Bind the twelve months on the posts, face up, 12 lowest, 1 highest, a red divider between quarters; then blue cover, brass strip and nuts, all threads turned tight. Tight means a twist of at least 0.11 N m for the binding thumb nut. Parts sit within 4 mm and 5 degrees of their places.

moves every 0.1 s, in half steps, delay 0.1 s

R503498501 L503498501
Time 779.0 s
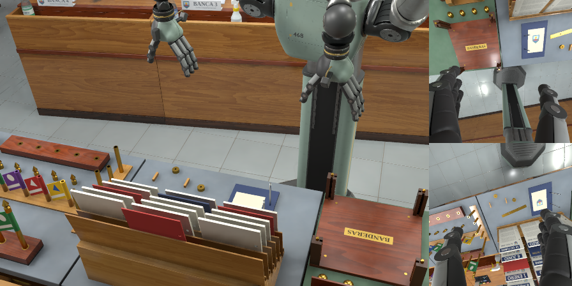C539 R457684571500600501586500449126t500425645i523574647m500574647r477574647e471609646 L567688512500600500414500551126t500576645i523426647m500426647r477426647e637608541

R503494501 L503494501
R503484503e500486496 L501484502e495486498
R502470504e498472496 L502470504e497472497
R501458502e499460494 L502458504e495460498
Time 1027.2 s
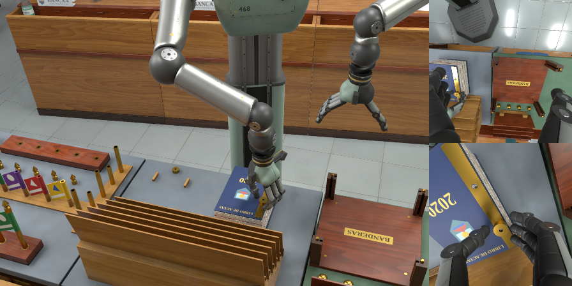C539 R520767507501600500585499447034t500473645i523524646m500525647r477524646e460663535 L588720533496600502594504466126t500593634i523410636m500409636r477409636e651622565

R497500503499388503500e515468489
R498498501498388501500
R498498501500390500500
R498498501501388502500
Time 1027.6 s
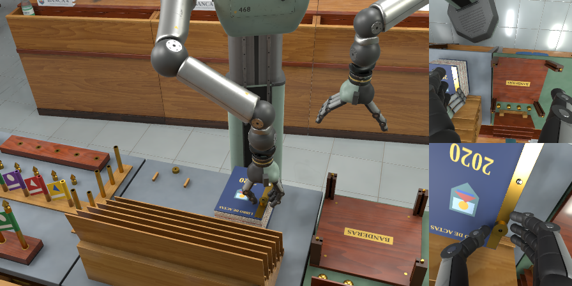C539 R520768507501600500596499527034t500473645i523524646m500524647r477524646e463656533 L588720533496600502594504466126t500593634i523410636m500409636r477409636e651622565

R498498501499388503500e527466493
R499498503498386501500
R498498501498388501500
R499500503500388500500
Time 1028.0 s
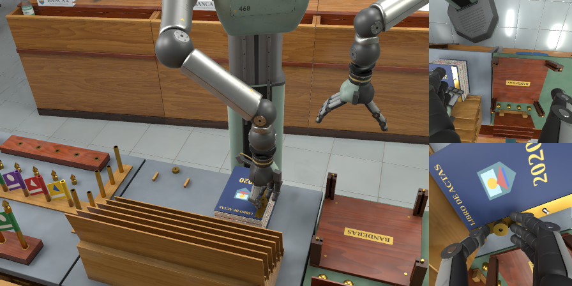C539 R521768507500600500544500590034t500473645i523524646m500524647r477524646e467649532 L588720533496600502594504466126t500593634i523410636m500409636r477409636e651622565

R501498502500388500500
R500498500498388501500e516488497
R498498501498388501500e506498499
R497498503499388503500e503504501
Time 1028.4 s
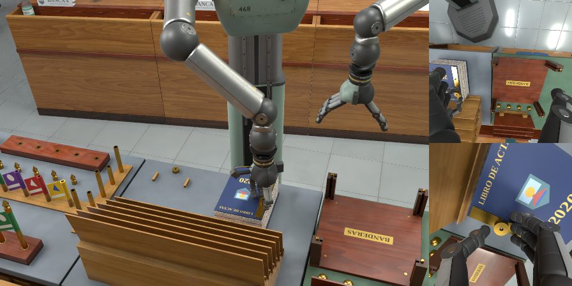C539 R521768507501600500462500592034t500473645i523524646m500524647r477524646e470645531 L589720533496600502594504466126t500593634i523410636m500409636r477409636e651623565

R499496503498388501500e504506498
R499498503500388500500e502508499
R497498503500388500500e506498499
R499498503498388501500t500502500i500498500m500496499r500498500e506500499
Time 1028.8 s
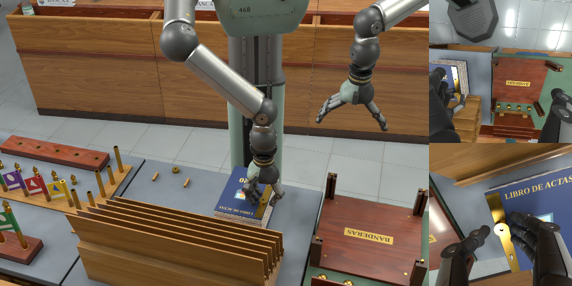C539 R521767507501600500410501544034t500473645i523524646m500524647r477524646e470646531 L588720533496600502594504466126t500593634i523410636m500409636r477409636e651623565

R499498503498386501500t500506500i500494500m500493499r500494500e504502500
R498500505498386501500t500509500i500491500m500490500r500491500e504506498
R497498503498388501500t500511500i500491500m500495500r500491500e504494500
R497500503500406500500t500503499i500501500m500499500r500500499
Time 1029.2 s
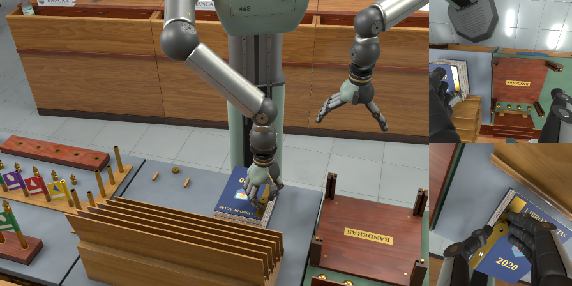C539 R521767507500600500408500461024t500479645i523518646m500520647r477518646e470645531 L588720533496600502594504466126t500593634i523410636m500409636r477409636e651622565

R501498502500448500500t500509495i500499498m500495497r500499498
R499498503t500517491i500495497m500488495r500495497
Rt500520489i500491496m500486494r500492496
Rt500520491i500490497m500482494r500490497
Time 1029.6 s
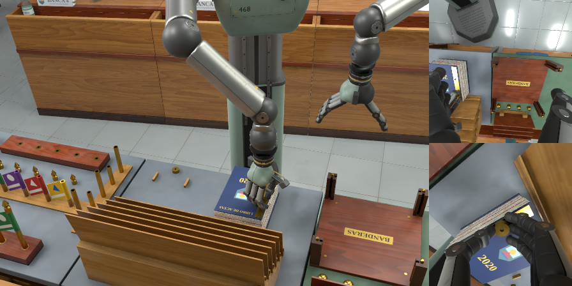C539 R521768507501600500426500433020t500484643i523513644m500521646r477513644e472643531 L589720533496600502594504466126t500593634i523410636m500409636r477409635e651622565

R497496499500518500500t500514494i500496499m500484495r500496499
R497496499500562500500t500514494i500498500m500483495r500498500
R497496497500602500500t500516493i500499500m500481494r500499500
R497496497502618499500t500518492i500498500r500498500
